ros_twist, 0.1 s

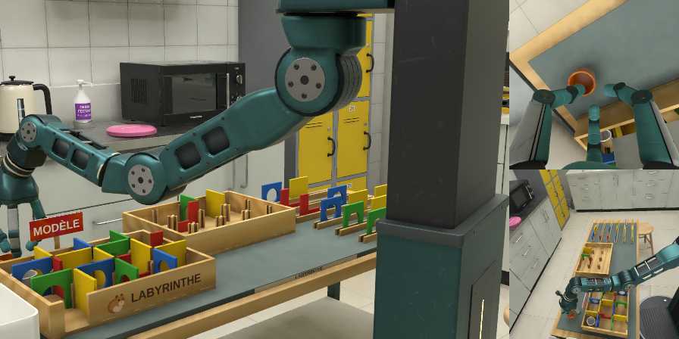R 696 84 71, 0 0 -100, -95 -32 0, 34, tips 0 -25 153, 22 13 152, -22 12 153. Base. Camera -377 865 486, 54 -82 -20, -83 -55 0

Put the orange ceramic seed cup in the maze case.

twist: {linear: {x: -0.001, y: 0.003, z: -0.001}, angular: {x: 0.00, y: 0.03, z: 0.00}}
gripper: {position: 0.034}
thumb: {thumb_x: 0.000, thumb_y: 0.000, thumb_z: 0.000}
index: {index_x: 0.000, index_y: 0.000, index_z: 0.000}
middle: {middle_x: 0.000, middle_y: 0.000, middle_z: 0.000}
cmd_vel: {linear: {x: 0.000, y: 0.000}, angular: {z: 0.00}}
